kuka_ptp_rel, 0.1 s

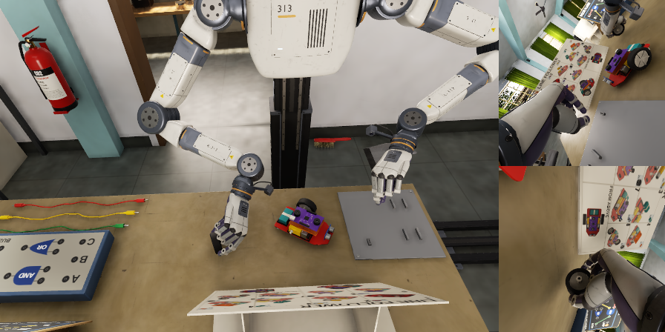R joints 22 38 -69 106 -26 -83 36, 479 -245 44, 26 -72 -64, 94 34 0, 37, tips 16 11 125, 15 82 126, 6 44 66, -10 42 59, -22 41 54. L joints 20 72 -74 127 -36 -29 70, 400 201 106, 48 -4 -88, -61 71 -36, 0, tips 15 -37 124, 16 -57 126, 6 -44 74, -10 -41 66, -21 -39 60. Torso joints 838. Base. Camera 932 -108 771, -72 -5 -70, -1 100 -7

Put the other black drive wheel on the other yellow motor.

R: PTP_REL {A1 0.16, A2 -0.17, A3 -0.02, A4 -0.16, A5 0.14, A6 -0.16, A7 -0.43}
R: GRIP(21.5)
R: SET_ring({ring_x 0.8, ring_y 1.0, ring_z 0.1})
R: SET_little({little_x 0.1, little_y 0.0, little_z -0.9})
L: PTP_REL {A1 -0.03, A2 0.02, A3 0.02, A4 -0.01, A5 -0.05, A6 0.03, A7 0.06}
